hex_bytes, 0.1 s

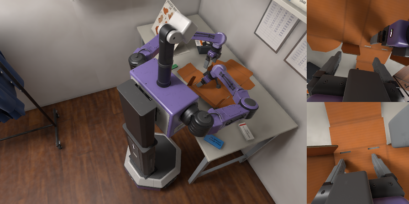R 373 1067 917, -27 91 31, 74 0 67, 79. L 424 974 1018, -5 100 -5, -74 -7 -67, 94. Base. Camera 1086, 1 82 57, 100 -1 0

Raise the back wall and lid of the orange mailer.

8008008008008008002638077F2837800800800002800800800
